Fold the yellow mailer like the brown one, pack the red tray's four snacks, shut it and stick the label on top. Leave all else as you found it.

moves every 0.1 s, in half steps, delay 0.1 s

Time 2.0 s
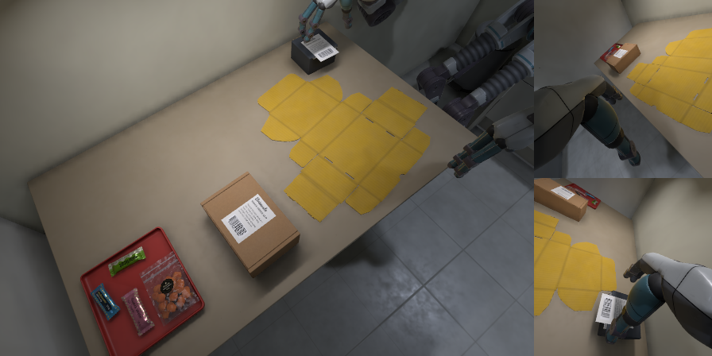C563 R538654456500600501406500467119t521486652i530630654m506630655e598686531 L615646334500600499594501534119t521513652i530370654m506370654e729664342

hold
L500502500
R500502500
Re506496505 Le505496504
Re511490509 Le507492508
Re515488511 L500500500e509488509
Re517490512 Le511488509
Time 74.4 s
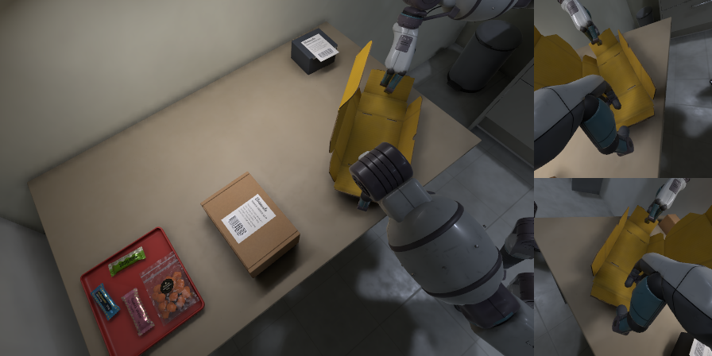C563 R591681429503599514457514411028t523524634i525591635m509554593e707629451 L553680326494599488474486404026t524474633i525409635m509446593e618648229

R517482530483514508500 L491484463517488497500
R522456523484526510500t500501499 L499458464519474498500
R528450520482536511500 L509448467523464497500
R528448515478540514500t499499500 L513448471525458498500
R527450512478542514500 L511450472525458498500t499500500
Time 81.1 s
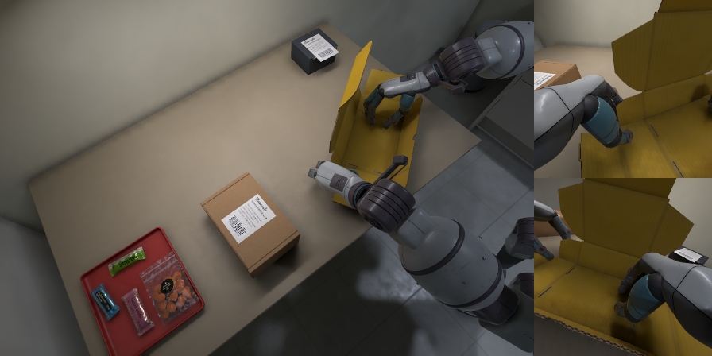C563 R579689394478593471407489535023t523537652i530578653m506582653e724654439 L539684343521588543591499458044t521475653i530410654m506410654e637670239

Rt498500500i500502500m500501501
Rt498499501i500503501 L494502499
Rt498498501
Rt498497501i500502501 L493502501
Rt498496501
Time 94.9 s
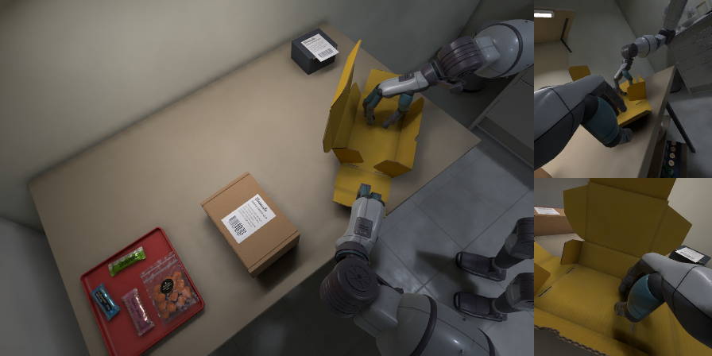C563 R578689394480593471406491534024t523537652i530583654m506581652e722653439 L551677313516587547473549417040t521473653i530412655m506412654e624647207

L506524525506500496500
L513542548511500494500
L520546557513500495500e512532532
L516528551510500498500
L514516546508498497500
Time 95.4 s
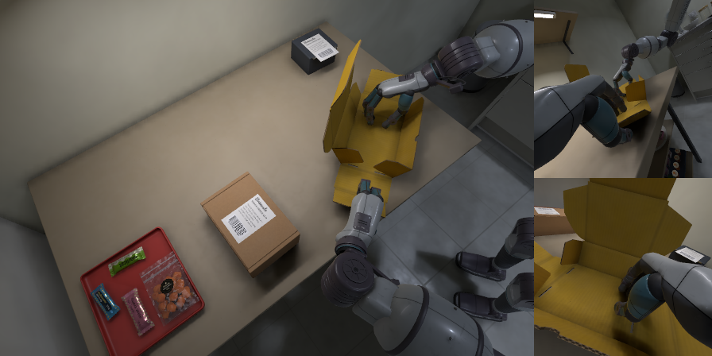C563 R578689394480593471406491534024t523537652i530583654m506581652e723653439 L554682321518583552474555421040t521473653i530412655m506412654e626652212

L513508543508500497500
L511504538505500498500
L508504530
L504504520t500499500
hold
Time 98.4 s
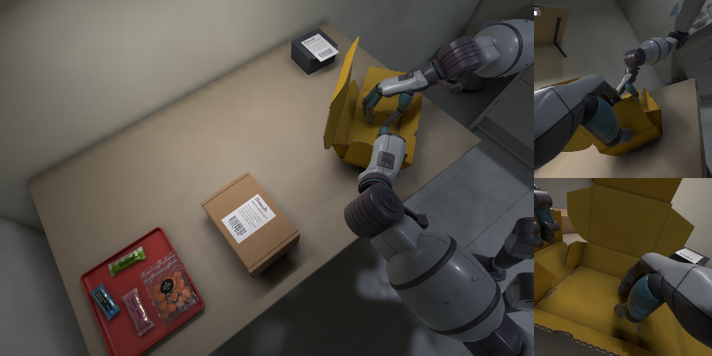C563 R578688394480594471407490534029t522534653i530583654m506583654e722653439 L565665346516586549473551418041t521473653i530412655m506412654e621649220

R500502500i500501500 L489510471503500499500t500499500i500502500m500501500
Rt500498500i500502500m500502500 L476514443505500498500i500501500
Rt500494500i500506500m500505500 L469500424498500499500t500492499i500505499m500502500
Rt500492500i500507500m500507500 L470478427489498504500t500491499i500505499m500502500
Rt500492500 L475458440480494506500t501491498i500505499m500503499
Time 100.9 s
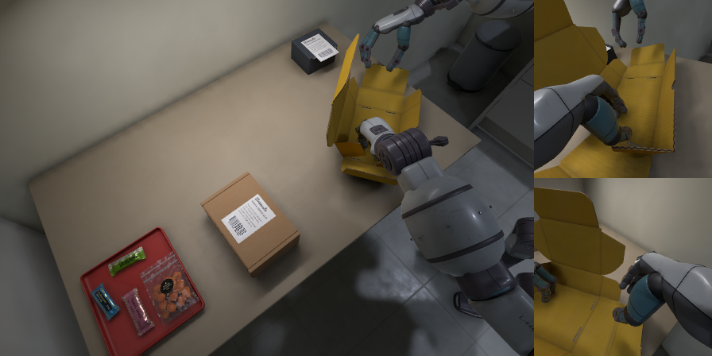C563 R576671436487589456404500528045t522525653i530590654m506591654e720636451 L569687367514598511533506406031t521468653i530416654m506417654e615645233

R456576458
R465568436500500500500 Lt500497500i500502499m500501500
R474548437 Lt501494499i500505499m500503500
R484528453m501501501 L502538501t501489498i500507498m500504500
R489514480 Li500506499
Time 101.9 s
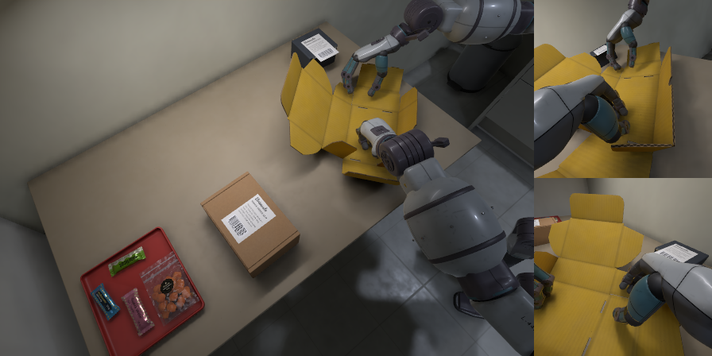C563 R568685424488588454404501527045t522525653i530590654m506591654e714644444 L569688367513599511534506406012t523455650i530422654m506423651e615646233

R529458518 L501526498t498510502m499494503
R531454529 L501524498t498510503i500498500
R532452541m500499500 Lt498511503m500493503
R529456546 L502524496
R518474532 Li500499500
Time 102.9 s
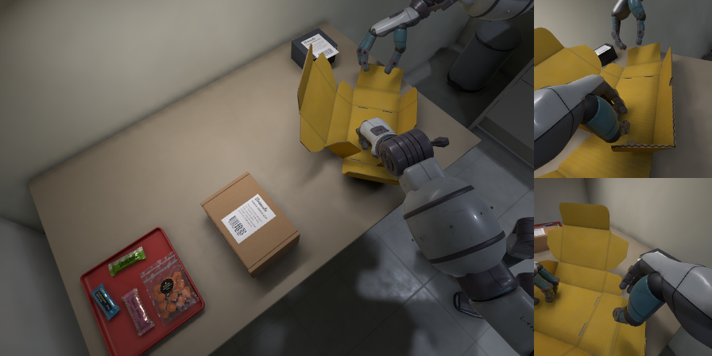C563 R578671434488588454404501527045t522525653i530590654m506591655e724636452 L569688367513598511534506406015t523455650i530417654m506423651e615646233

R497504503
R495506502
hold
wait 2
L503482499497498497500
L507444499496492498500t498513503i500499500m499492503e485476493
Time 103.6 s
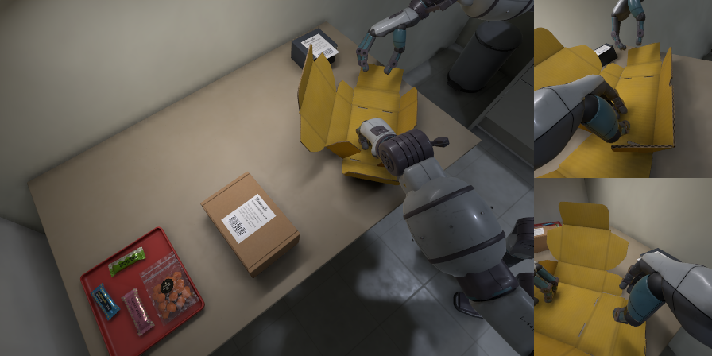C563 R578671434488588454404501527045t522525653i530590654m506591655e723636452 L569688367513598511534506406016t523456650i530417654m506423651e615646233

L515422505497474503500t499508501i500498500
L526424505495458506500t500504500i500497500m500497500
L536436508494450508500m500498500
L535438509494446508500
L540454509494444508500
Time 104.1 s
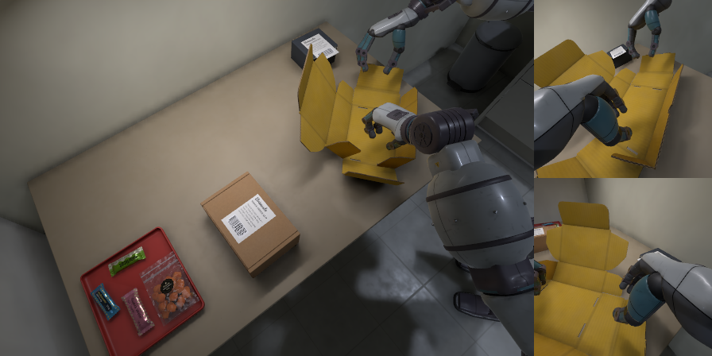C563 R578671434488588453404501527045t522525653i530590654m506591655e723636452 L573672368507599510557504418034t521469653i530414654m506414654e613643232

L546470506493444510500
L556488503491444509500
L560498503491446509500e513526563
L562506504491448509500e515526568
L554512503491452509500e518526566
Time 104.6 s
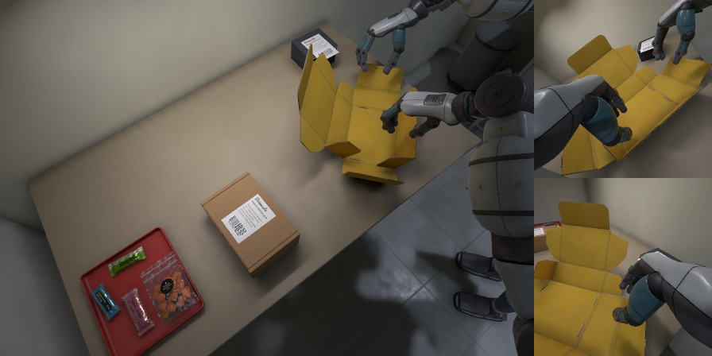C563 R578671434488588453404501527045t522525653i530590654m506591655e723636452 L587665369494600506591508459035t521470653i530414654m506414654e617650246

L536530503493470506500e518524541
L515548500497488503500e517520512
L503558497e516520494
L501554498e515516491
L500536500498500499500
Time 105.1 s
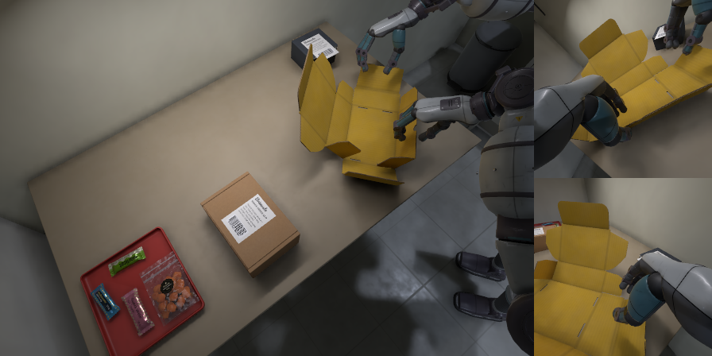C563 R578671434488588454404501527045t522525653i530590654m506591655e723636452 L593674369490599502597510477035t521470653i530414654m506414654e622656250

L500514500
hold
hold
hold
hold
L500500500
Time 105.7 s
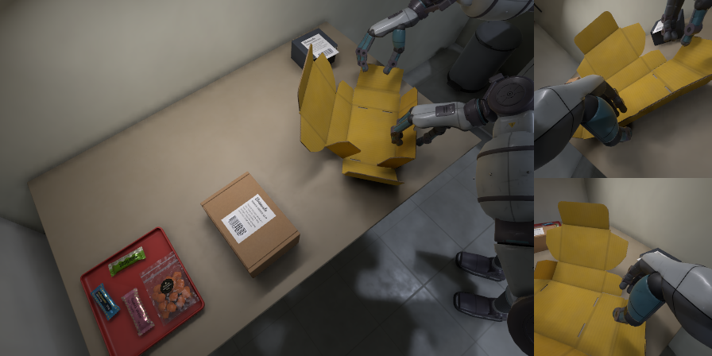C563 R578671434488588453404501527045t522525653i530590654m506591655e723636452 L593677369490600502597510477035t521470653i530414654m506414654e622656249

R503500499 L503498499
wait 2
R500500500
hold
Lt500497500i500502500m500502500
R500500500 Lt500496500i500504500m500504500
Lt500496500
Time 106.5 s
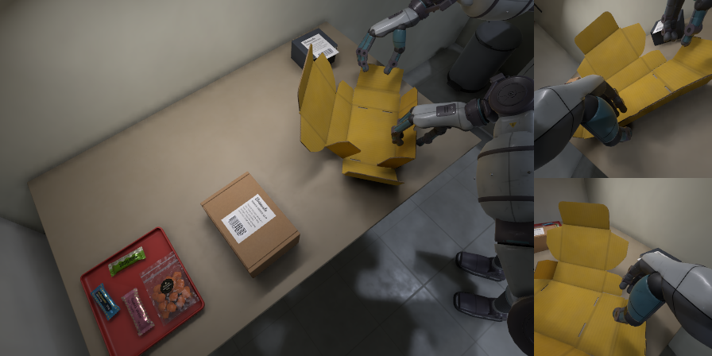C563 R578671434488588453404501527045t522525653i530590654m506591655e724636452 L593677369490600502597510477034t521469653i530414654m506414654e622656249

Lt500496500i500504500m500504500
Li500504500m500504500
Lt500497500i500504500m500504500
Lt500497500i500504500m500504500
Lt500497500i500504500m500504500
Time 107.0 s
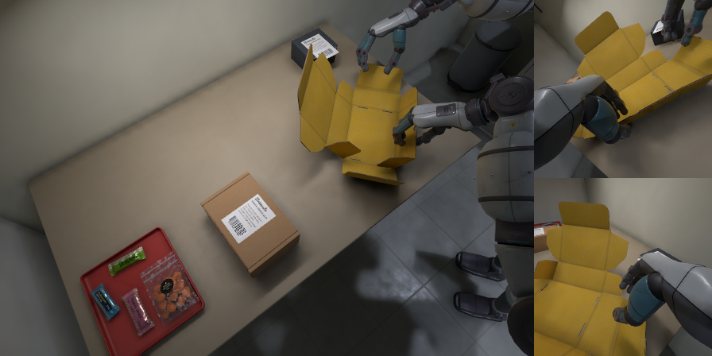C563 R578671434488588453404501527045t522525653i530590654m506591655e724636452 L593677369490600502597510477022t522464653i530421654m506421654e622656249

Lt500497500i500504500m500504500
Lt500497500i500504500m500504500
Lt500497500i500504500m500504500
Lt499497500i500504500m500504500
Lt499497500i500505500m500504500
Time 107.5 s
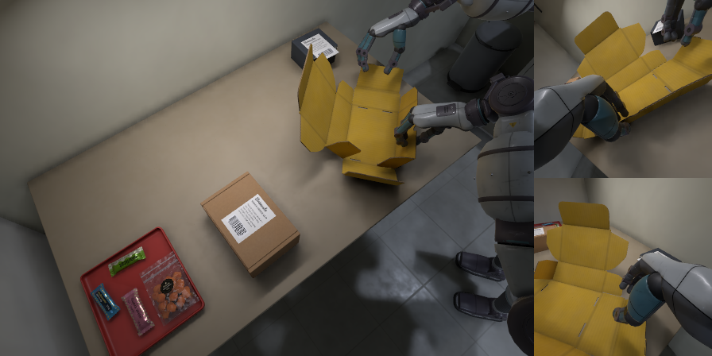C563 R578671434488588453404501527045t522525653i530590654m506591655e724636452 L593677369490600502597510477011t522459653i530427654m506428654e622656249

Lt500496500i500505500m500504500
Lt500496500i500505500m500504500
Lt500496500i500505500m500504500
Lt500497499i500503499m500501500
Lt501487495i500508496m500503498
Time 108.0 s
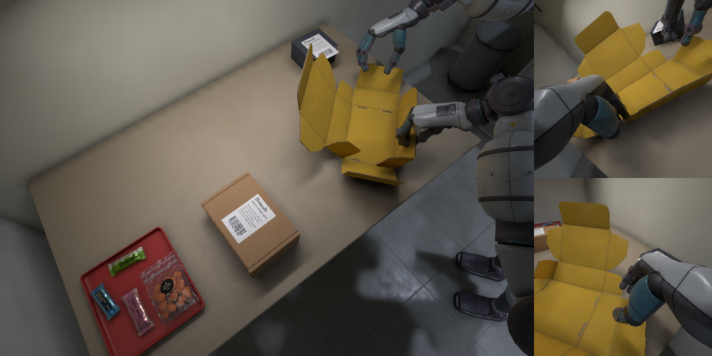C563 R578671434488588453404501527045t522525653i530590654m506591655e724636452 L593677369490600502597510477002t521455653i530433655m506432654e622656249

Lt503478491i499513493m501506496
Lt503476491i499515493m501507496
hold
Li500515494
hold
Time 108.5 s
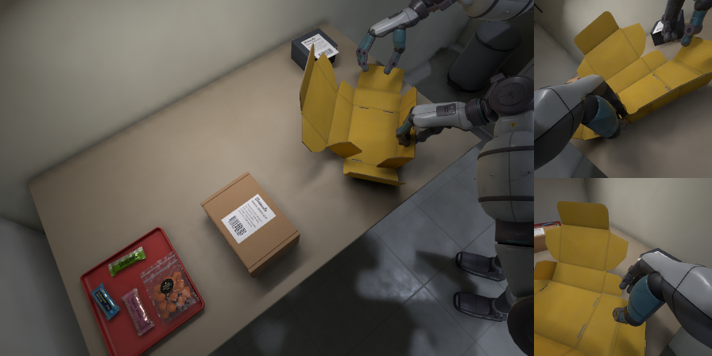C563 R578671434488588453404501527045t522525653i530590654m506591655e724636452 L593677368490599502597510477000t522452652i530434654m506433653e622656249

Lm500507497
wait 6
R510500498500502500500 L504498495500502500500
R527500493500508500500 L509490489500506500500
R551500484500514500500 L521486479500512500500
R573498474500518500500 L532488468501518498500
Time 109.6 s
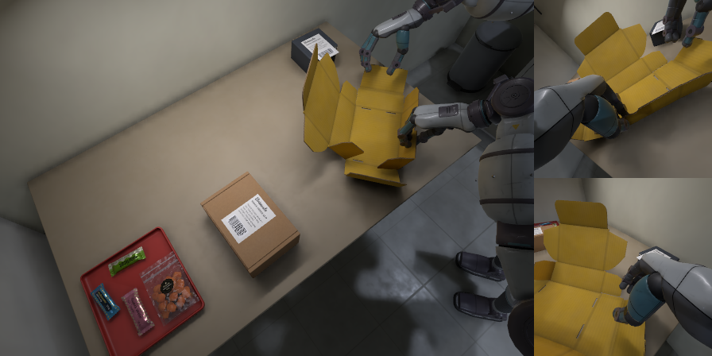C563 R583671432486588454405502532045t522525653i530590654m506591655e730635453 L595676366490599502596510473000t522452652i530434654m506433654e622656246

R576498473500518500500 L535500466501518498500
R564500476500514500500 L526508472500516500500
R540500485498508499500 L514510484500510500500
R516502494 L505508494
hold
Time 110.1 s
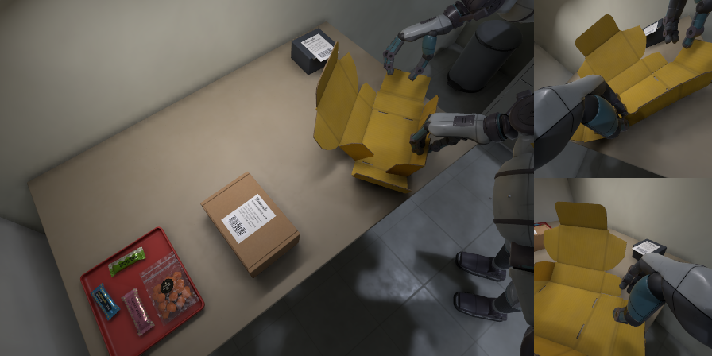C563 R596671427481588456409501542045t522525653i530590654m506591655e745632456 L601676360490599504592511462000t522452652i530434654m506433654e623657237

R497502501501500498500
hold
hold
hold
Lt501490497i499508497m500504498
Lt501500500i500501500m500501500
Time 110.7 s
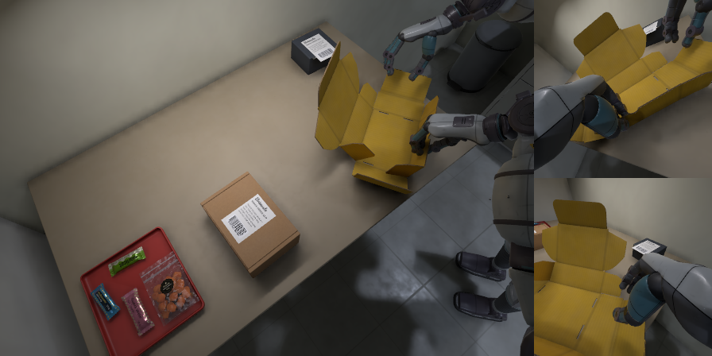C563 R596671427481588456409502542045t522525653i530590654m506591655e744632456 L601677361490599504592510462000t522452652i530433654m505433654e623657237

Lt500501500i500499500m500499500
hold
Lt500500499i500499500m500499500
Li500499500m500498500
Lt500504500i500494500m500494500
Lt500510501i500489500m500490500
Lt500514501i500487500m500488500
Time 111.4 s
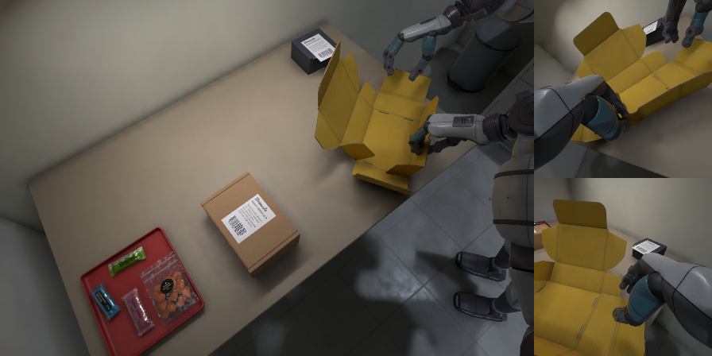C563 R596671427481588456409502542045t522525653i530590654m506591655e744632456 L601677361490599504592510462007t521456652i530429654m505428654e623657237

Li500490500m500490500
Lt500505500
hold
hold
hold
hold
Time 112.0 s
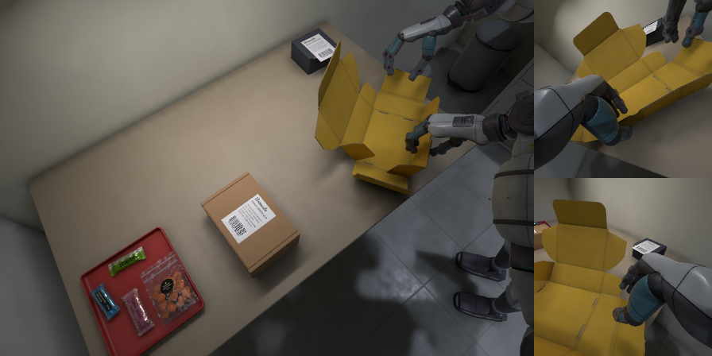C563 R596671427481588456409502542045t522525653i530590654m506591655e744632456 L601677361490599504592510462031t521468653i530417654m505416654e623657237

L500502500
hold
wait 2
L500502500e495494498
L500484500
L498452499
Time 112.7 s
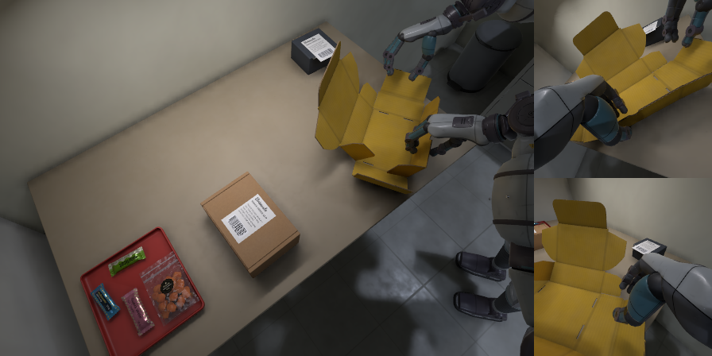C563 R596671427481588456409502542045t522525653i530590654m506591655e744632456 L601676360490599503592510462031t521468653i530417654m505416654e622656237

L495432502501508498500
L487438505502520496500
R484504515500496500500 L478460505503532493500e475464473
R453512540500492500500 L469480506504542491500e478462457
R428518562500486500500 L464494508505548489500e482464452
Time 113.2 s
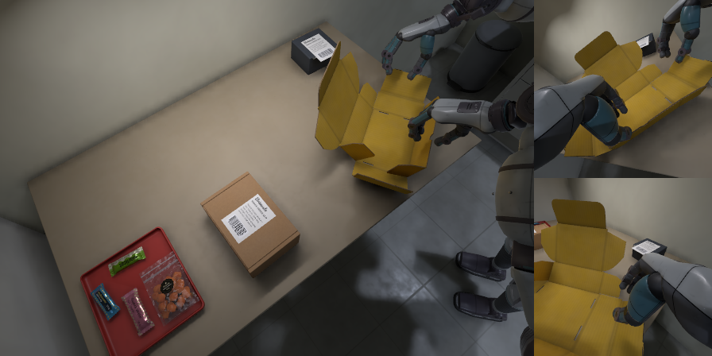C563 R593672431482588456408502540045t522525653i530590654m506591655e741633456 L597663362495600506582507444031t521468653i530417654m505416654e617648233

R419520571500484500500 L462498511508550488500e485468456
R438514555500488500500 L462498511508552488500
R471506526 L465496510508552488500
R495500506 L465494508509550489500
L465496508509550491500
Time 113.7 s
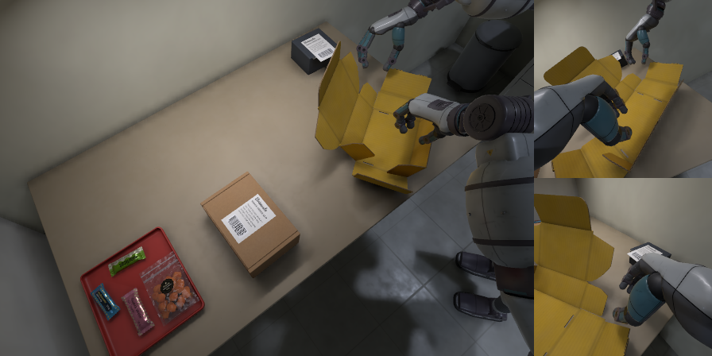C563 R580675442487588454405502532045t522525653i530590654m506591655e727635453 L589663365509599509550504413031t521468653i530417654m505416654e612640227

L467516509508540493500
L470550508505526494500
L477584507502514495500
L479598508
L486594507e519530506
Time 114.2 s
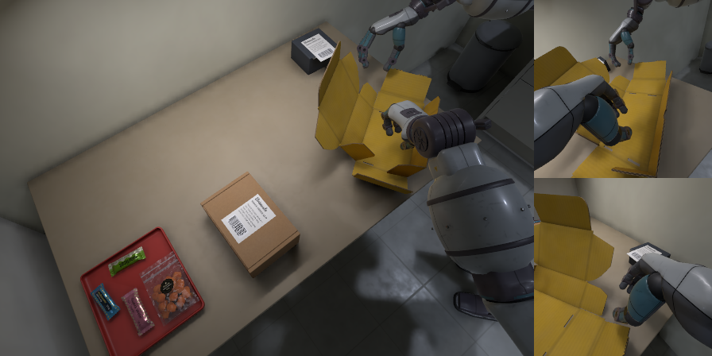C563 R580675442486588454405502532045t522525653i530590654m506591655e727635453 L582677367516598510529505405031t521468653i530417654m505416654e613642229

L492574503e514520502
L496552500
L498538499
L500528500m500500501
Lt499498500i500501500m500499501
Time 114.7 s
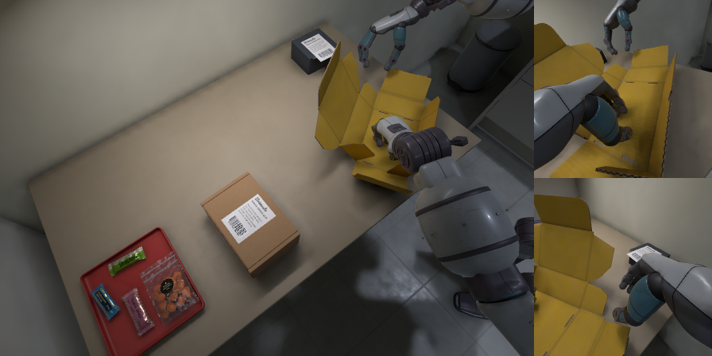C563 R581675442486588455405502532045t522525653i530590654m506591655e727635453 L580687367515598510529505405031t522468653i530417654m506416654e615645230

L500528500t500494499i500503499m500501500
Lt500491499i500505499m500502500
Lt500490498i500505499
Lt500489498
L500528500
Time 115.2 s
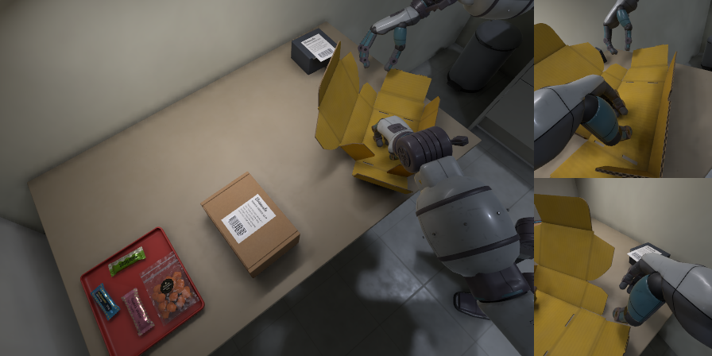C563 R581675441486588455405502532045t522525653i530590654m506591655e727635453 L580687368515598510529505405025t523465652i530422653m506417653e615645230

R493502506 Lt499496500i500499500
Lt499500500
Lt499502501i500497501m500500502
Lt499503501
Lt499504502i500497501m500499502
R496502500
